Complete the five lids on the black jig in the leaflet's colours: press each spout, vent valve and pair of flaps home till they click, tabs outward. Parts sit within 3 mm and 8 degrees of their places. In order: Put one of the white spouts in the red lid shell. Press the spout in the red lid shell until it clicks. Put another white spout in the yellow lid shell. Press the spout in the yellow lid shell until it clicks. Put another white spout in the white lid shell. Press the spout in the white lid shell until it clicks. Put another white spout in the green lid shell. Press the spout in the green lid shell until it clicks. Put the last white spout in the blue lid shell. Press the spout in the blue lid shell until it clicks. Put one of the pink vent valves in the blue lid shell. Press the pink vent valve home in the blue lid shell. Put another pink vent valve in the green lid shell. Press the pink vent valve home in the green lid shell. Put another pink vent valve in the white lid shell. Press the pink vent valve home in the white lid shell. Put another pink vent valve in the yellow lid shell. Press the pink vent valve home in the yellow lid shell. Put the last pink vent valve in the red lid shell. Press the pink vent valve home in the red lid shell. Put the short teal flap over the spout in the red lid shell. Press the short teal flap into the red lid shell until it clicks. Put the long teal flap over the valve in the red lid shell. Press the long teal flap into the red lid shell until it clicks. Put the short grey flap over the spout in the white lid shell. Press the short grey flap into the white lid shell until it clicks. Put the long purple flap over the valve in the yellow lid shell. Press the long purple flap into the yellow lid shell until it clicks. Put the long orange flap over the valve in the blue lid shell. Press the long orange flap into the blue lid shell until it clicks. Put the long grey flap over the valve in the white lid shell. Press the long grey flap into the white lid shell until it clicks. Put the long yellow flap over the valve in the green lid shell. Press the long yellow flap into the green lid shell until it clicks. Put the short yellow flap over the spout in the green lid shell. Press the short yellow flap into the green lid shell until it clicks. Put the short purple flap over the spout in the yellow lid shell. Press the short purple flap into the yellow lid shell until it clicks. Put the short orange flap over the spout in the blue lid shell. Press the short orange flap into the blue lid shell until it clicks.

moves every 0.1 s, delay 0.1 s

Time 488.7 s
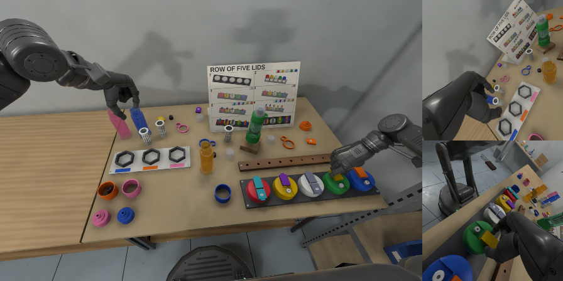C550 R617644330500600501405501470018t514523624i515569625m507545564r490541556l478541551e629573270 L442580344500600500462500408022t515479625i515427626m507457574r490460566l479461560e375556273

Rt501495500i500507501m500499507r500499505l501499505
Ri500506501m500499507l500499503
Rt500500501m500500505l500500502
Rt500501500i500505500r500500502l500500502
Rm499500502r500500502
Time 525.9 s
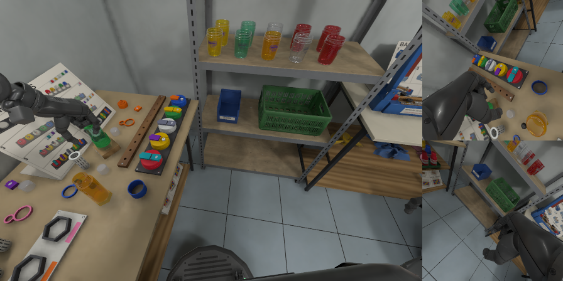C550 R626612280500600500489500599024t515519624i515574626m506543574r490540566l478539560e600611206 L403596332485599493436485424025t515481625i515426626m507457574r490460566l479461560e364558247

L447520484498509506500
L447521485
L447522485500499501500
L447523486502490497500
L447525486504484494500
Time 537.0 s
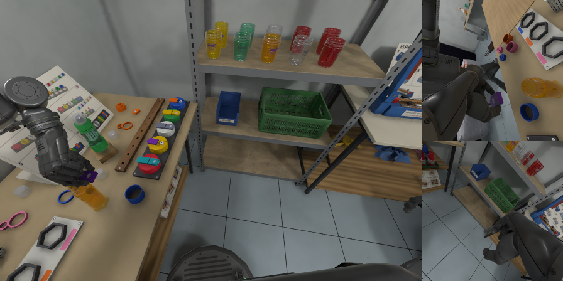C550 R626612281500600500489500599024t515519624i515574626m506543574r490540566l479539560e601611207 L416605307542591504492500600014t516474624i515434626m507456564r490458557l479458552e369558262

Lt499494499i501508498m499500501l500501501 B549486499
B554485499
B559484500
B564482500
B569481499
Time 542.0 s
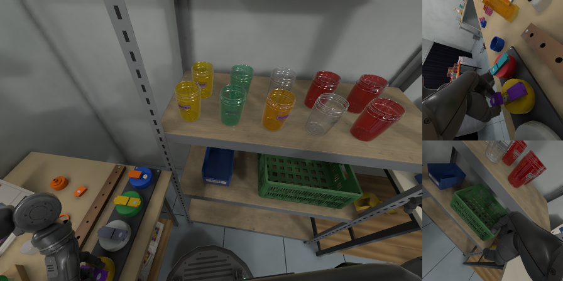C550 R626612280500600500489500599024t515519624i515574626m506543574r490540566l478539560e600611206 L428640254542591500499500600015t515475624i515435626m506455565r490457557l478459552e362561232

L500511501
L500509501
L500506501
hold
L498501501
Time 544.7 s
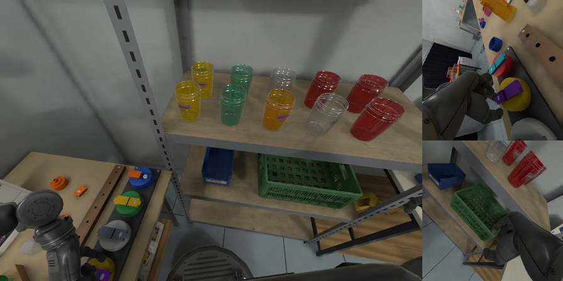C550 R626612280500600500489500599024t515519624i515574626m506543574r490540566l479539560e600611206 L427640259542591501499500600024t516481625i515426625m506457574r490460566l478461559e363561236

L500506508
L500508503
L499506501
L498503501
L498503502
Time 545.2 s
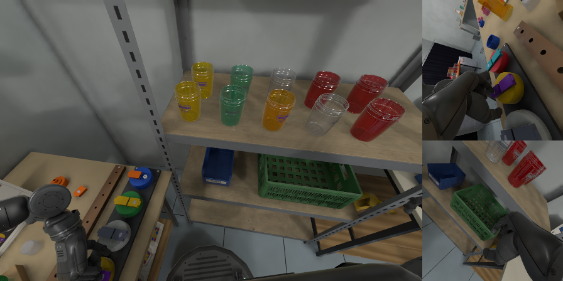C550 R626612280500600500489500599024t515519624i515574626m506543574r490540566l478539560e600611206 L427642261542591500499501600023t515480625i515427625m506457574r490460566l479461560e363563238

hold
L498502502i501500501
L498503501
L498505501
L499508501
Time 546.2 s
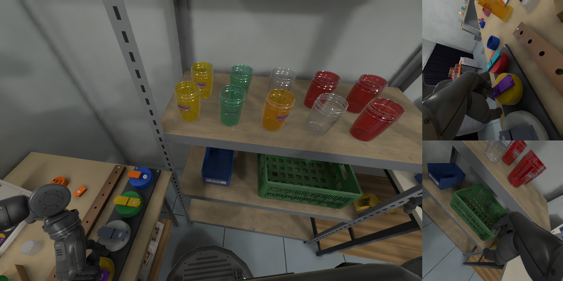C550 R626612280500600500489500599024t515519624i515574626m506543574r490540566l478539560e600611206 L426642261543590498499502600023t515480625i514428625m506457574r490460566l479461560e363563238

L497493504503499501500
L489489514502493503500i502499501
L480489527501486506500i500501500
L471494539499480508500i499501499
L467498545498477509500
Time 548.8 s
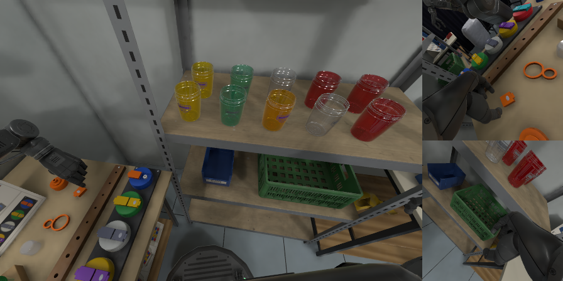C550 R626612280500600500489500599024t515519624i515574626m506543574r490540566l478539560e600611205 L378647320500600500409500542023t515480625i515427625m506457574r490460566l479461560e373571266

L497521491500501500500
L499515497
L500508501
hold
hold
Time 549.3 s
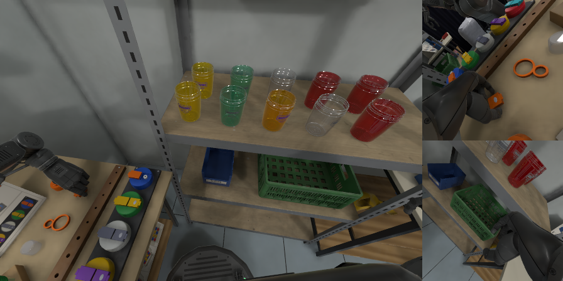C550 R626612280500600500489500599024t515519624i515574626m506543574r490540566l478539560e600611205 L377655317500600500410500543023t515480625i515427625m506457574r490460566l479461560e374573266

Lt500497500i500502500
Lt500495500i500504500
hold
Lt500494500i500504500
Lt500494500i500504500
Li500504500
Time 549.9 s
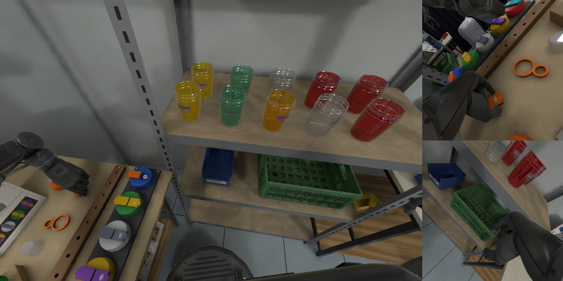C550 R626612280500600500489500599024t515519624i515574626m506543574r490540566l478539560e600611206 L377655317500600500410499543017t515476625i515430625m506457574r490460566l479461560e374573267

Lt500494499i500505500
Lt500493499i500505500
Lt500495499i500503499
Lt501491498i501509498m500500498r500499498l500500498
Lt501486496i502514496m500500497r500500497
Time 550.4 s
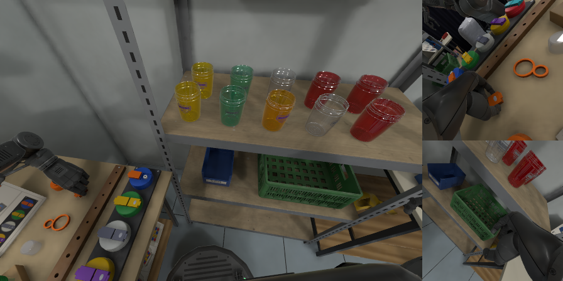C550 R626612280500600500489500599024t515519624i515574626m506543574r490540566l478539560e600611206 L377655317500600500410500543013t515472625i515433626m506457574r490460566l479461560e374573267

Lt501485496i502515496m500500497r500500497l501500497
Lt501485496i502515496m500500497r500500497
Lm500500497r500500497l501500498
Lm500500497r500500497l500500498
hold
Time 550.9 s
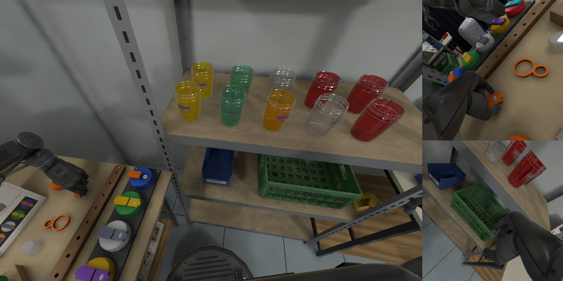C550 R626612280500600500489500599024t515519624i515574626m506543574r490540566l478539560e600611206 L377655317500600500410500543012t515471624i515433625m506456568r490460560l479461555e374573267

Lm500500497r500500497l500500498
hold
L500496501m500500497r500499497l500499498
L500488501
L500474501m500499498l500499498
L502459500500499500500
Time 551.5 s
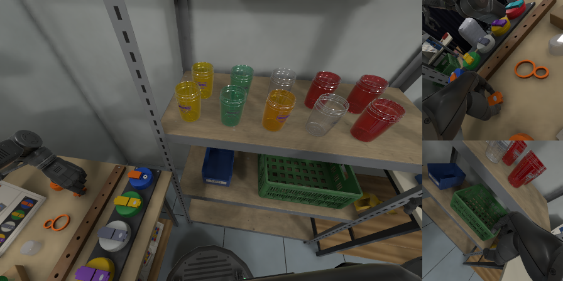C550 R626612280500600500489500599024t515519624i515574626m506543574r490540566l479539560e600611205 L377650317500600500410500544012t515471624i515433625m506456564r490459557l479459552e373571265

L511458499500492500500m500499498r499499499l500499499
L526472497500482500500
L538489495500474500500e486488469
L542497494500472500500r500498499e488489469
L543499494500471499500
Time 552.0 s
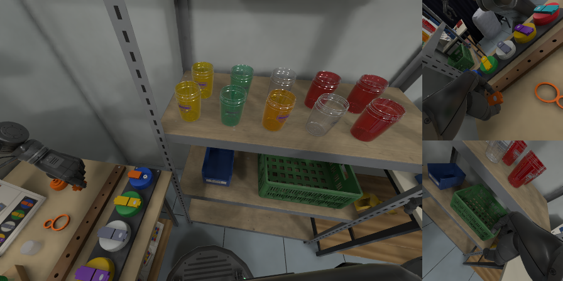C550 R626612280500600500489500599024t515519624i515574626m506543574r490540566l478539560e600611206 L390638315498600500401498514012t515471624i515433625m506455562r490458556l478459551e366563252

L543499495500470499500
L542500495500470499500
L541501496500471499500
L538501499500471499500
L532500504500471500500
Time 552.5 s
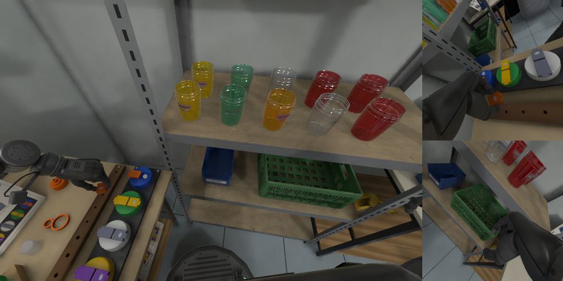C550 R626612280500600500489500599024t515519624i515574626m506543574r490540566l478539560e600611206 L411638313499600499407499464012t515471624i515433625m506455562r490457556l478458551e363561241

L527500509500470500500
L522500514500471500500
L519499518501471499500
L516499520501471499500
L515499520500471500500
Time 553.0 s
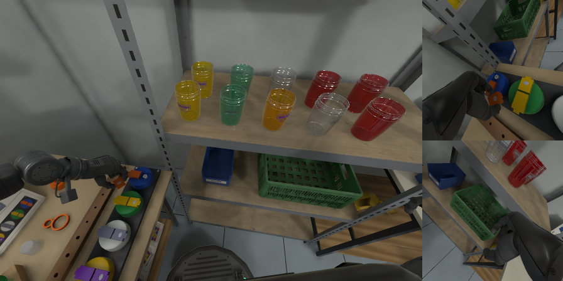C550 R626612280500600500489500599024t515519624i515574626m506543574r490540566l478539560e600611206 L423637321499600499440499420012t515471624i515433625m506455562r490457556l478458551e364561243

L514500520500471500500e505507519
L513499520500472500500e506508521
L511499518501475500500
L510499515501480500500
L507499511501485500500
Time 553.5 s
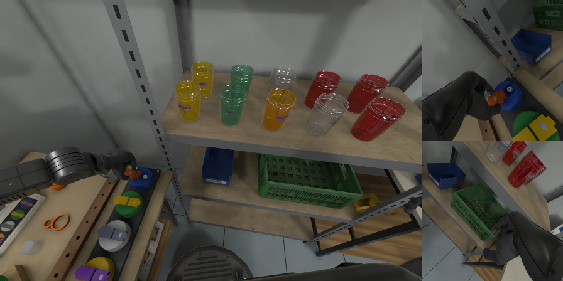C550 R626612280500600500489500599024t515519624i515574626m506543574r490540566l478539560e600611206 L428637328500600500475500403012t515471624i515433625m506455562r490457556l478458551e367566253

L504499507500491500500
hold
hold
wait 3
L499501500
hold
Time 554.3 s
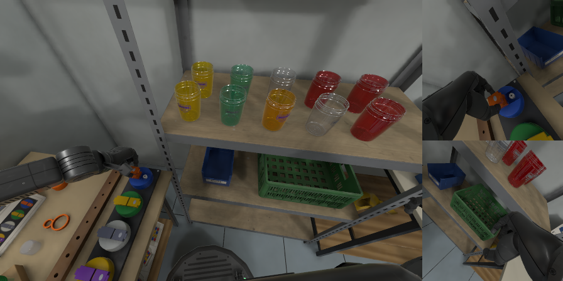C550 R626612280500600500489500599024t515519624i515574626m506543574r490540566l478539560e600611206 L429637330500600500482500402012t515471624i515433625m506455562r490457556l478458551e368568255

hold
hold
L505500499
L511501498
L518502498500499499500
L521503498
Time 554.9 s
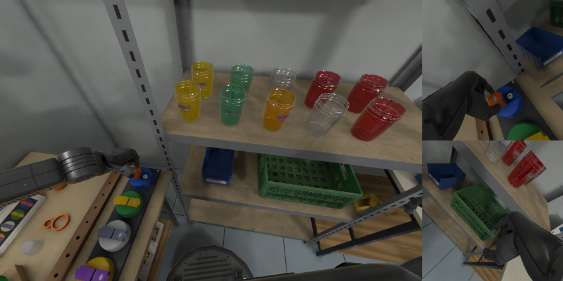C550 R626612280500600500489500599024t515519624i515574626m506543574r490540566l479539560e600611206 L432638329500600500483500402012t515471624i515433625m506455562r490457556l478458551e369569257

L519502498
L513502498
L506505499
L502510500
L500512501
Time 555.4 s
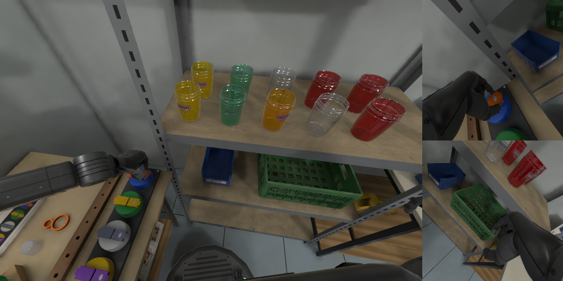C550 R626612280500600500489500599024t515519624i515574626m506543574r490540566l478539560e600611206 L439640328500600500483500401012t515471624i515433625m506455562r490457556l478458551e371573260

L499511501
L499508501
L499505501
L499502501
L497501501t501489497i501511497
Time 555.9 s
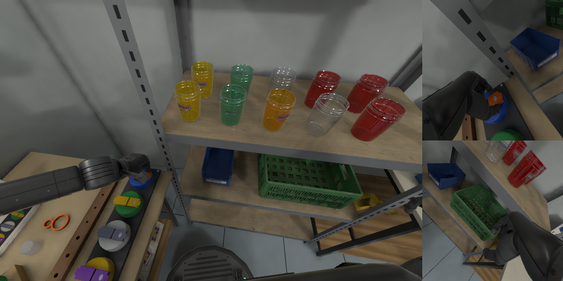C550 R626612280500600500489500599024t515519624i515574626m506543574r490540566l478539560e600611206 L439644328500600500483500401012t515471625i515433625m506455562r490457556l478458551e371574261

Lt500496499i500504499
Lt500501500i500499500
Lt500501500
Lt500502500i500498500
Lt500502500i500497500
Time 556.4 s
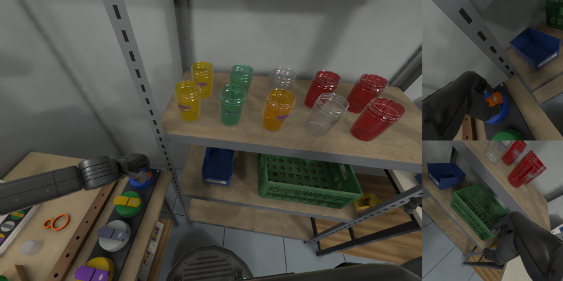C550 R626612280500600500489500599024t515519624i515574626m506543574r490540566l478539560e600611206 L438644328501600500483500401015t515473625i515432625m506455562r490457556l478458551e371574260

Lt500507500i500494500m500501502r500501501l500501501
Lt500508500i500493500m500501506r500501502l500501504
Lt500508500i500493500m500500507r500502506l500501503
Lm500500506r500501504l501501506
Lt500501500m500500506r500503504l501501504
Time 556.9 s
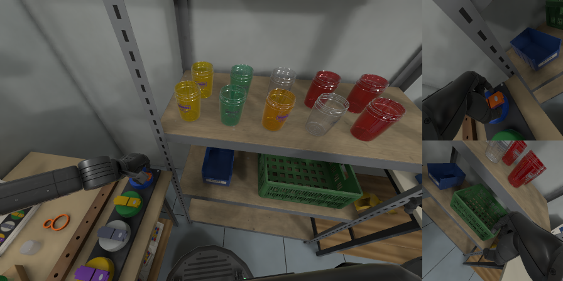C550 R626612280500600500489500599024t515519624i515574626m506543574r490540566l478539560e600611206 L438644328500600500483500401026t515481624i515425625m506456569r490459560l478460554e371574260

Lt500498500i500500501m500501505r500501506l501501504
Lt500494499i500503500r500500504
Lt501489499i501509499m500500499r500499500l500500499
Lt501485497i502515497m500500497r500500497l501500497
Lt500503500i500499500m500500501r500500501l500500501
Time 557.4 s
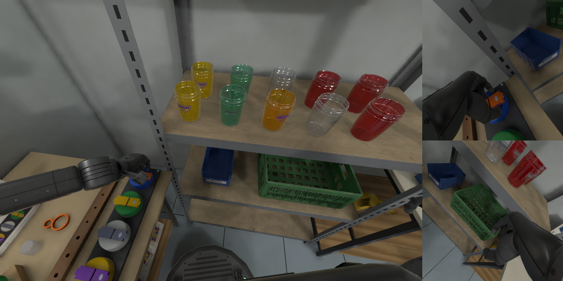C550 R626612280500600500489500599024t515519624i515574626m506543574r490540566l479539560e600611206 L438644328500600500483500401016t516474624i516430625m507457573r490460564l479461558e371574260

L500496501t499508501l500500502
L500488501t499509501i499493501r500500502
L499485497t500504501i499497501r500500501
L497489489t500501500i499500500
L496497485t500499500i500501500
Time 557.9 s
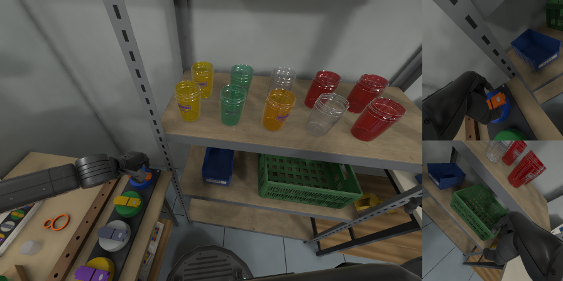C550 R626612280500600500489500599024t515519624i515574626m506543574r490540566l479539560e600611205 L438640327500600500483500401025t515481624i515425626m507457575r490460566l478461559e370572258

L496501486e495495490
L497505491
L498508497
L500511500
L500510501
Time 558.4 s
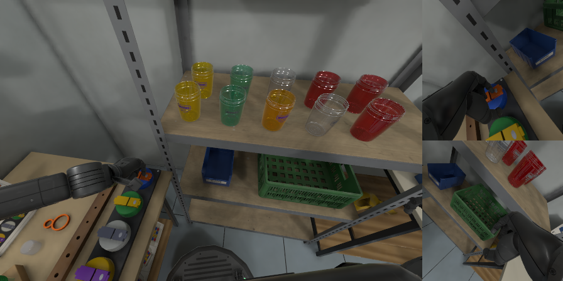C550 R626612280500600500489500599024t515519624i515574626m506543574r490540566l478539560e600611206 L437642322500600500483500401023t515480624i515427625m507457575r490460566l478461559e369572256

L500510500
hold
hold
hold
L499501498t500506500i500490501
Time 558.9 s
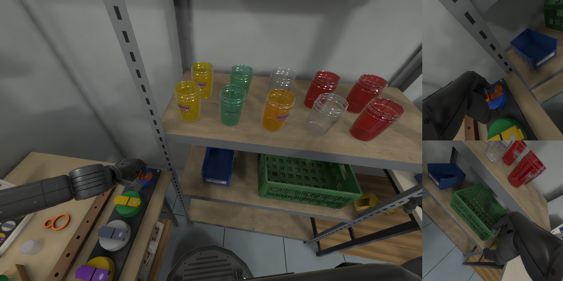C550 R626612281500600500489500599024t515519624i515574626m506543574r490540566l479539560e600611206 L437642323501600502483502401022t515480624i515429625m507457575r490460566l478461559e369572256

L499490498t500511500i501483501
L499472500i501482500
L501455501i500492500
L504446500i499501500
L511446499i499505500e499480508
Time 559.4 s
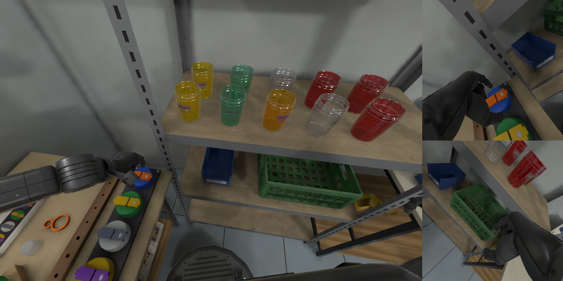C550 R626612280500600500489500599024t515519624i515574626m506543574r490540566l479539560e600611206 L438624322501600500484500401041t515491624i515413626m507457575r490460566l478461559e367567255

L526455497i500504500e508488524
L540468495e517495539
L547482494
L543492495
L534497496
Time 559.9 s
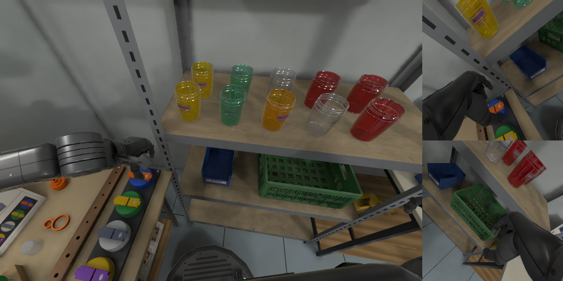C550 R626612280500600500489500599024t515519624i515574626m506543574r490540566l478539560e600611206 L455612319500600500483500401040t515491624i515416625m507457575r490460566l478461559e375564272

L522498497
L510499499
hold
hold
hold
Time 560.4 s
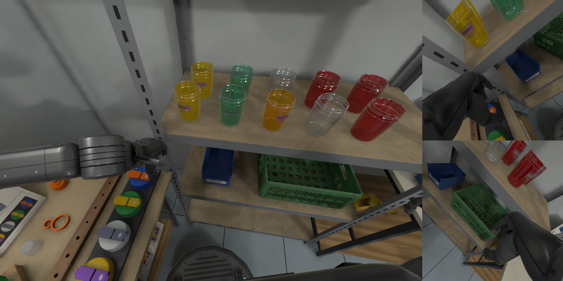C550 R626612280500600500489500599024t515519624i515574626m506543574r490540566l478539560e600611206 L462612318500600500483500401040t515491624i515416625m507457575r490460566l478461559e379566278

hold
hold
hold
L499500502
hold
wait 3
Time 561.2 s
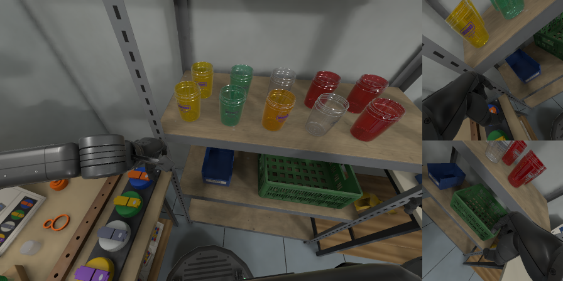C550 R626612280500600500489500599024t515519624i515574626m506543574r490540566l478539560e600611206 L462612318500600500483500401040t515491624i515416625m507457575r490460566l478461559e379566278

hold
hold
hold
hold
hold
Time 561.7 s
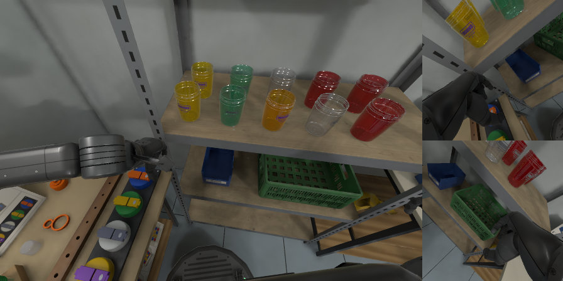C550 R626612280500600500489500599024t515519624i515574626m506543574r490540566l479539560e600611206 L462612318500600500483500401040t515491624i515416625m507457575r490460566l478461559e379566278

done
